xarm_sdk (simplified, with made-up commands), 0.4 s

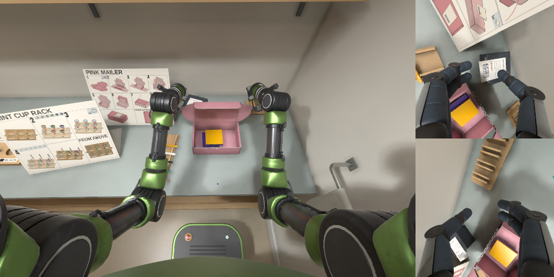R 694 -221 191, 49 -8 -87, -77 -49 -39, 46, tips 0 -32 146, 12 31 146, -12 31 147. L 690 138 191, 49 9 -87, 78 -48 39, 45, tips 0 32 145, 12 -31 147, -12 -31 146. Base. Head 0 58. Camera 103 0 800, 53 0 -85, 0 -100 0
right.set_servo_cartesian([694.0, -221.3, 191.2, -155.5, -17.9, -65.4])
right.set_gripper_position(311)
right.move_thumb(0.0, -32.0, 145.5)
right.move_index(11.5, 31.1, 146.4)
right.move_middle(-11.5, 31.5, 146.8)
left.set_servo_cartesian([690.5, 138.3, 191.0, 155.5, -18.0, 66.5])
left.set_gripper_position(307)
left.move_thumb(0.0, 31.6, 145.2)
left.move_index(11.5, -30.9, 146.5)
left.move_middle(-11.5, -30.9, 146.5)
base.move(0.0, 0.0, 0.0)
head.move(-0.1, 58.0)

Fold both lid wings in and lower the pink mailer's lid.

right.set_servo_cartesian([692.5, -206.2, 191.3, -155.5, -17.9, -65.4])
right.move_thumb(0.0, -32.3, 145.7)
right.move_index(11.5, 30.8, 146.3)
right.move_middle(-11.5, 31.5, 146.1)
left.set_servo_cartesian([689.1, 123.7, 191.1, 155.5, -18.0, 66.6])
left.move_thumb(0.0, 31.4, 145.2)
left.move_middle(-11.5, -30.9, 146.6)
base.move(0.0, -0.1, 0.0)
